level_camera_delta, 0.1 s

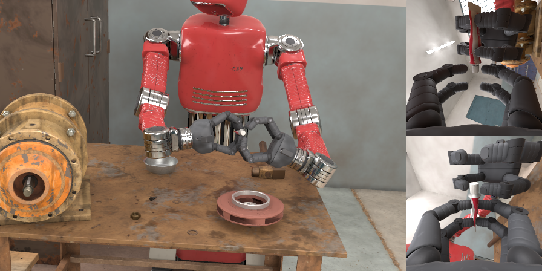R 127 375 1328, 96 -11 25, 16 97 -20, 4, tips 19 -9 130, 18 11 130, -18 9 131, -18 -7 131. L 119 358 1262, -90 -42 -4, -40 87 -28, 21, tips 18 18 131, 18 -19 131, -18 -18 131, -18 18 130. Camera 561, 1 28 96, 100 -5 0

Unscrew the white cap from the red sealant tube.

R500500500500500500496t499515489i500475481m500471475r500527477 L500500500500500500491t500495500i500505500m500505500r500495500
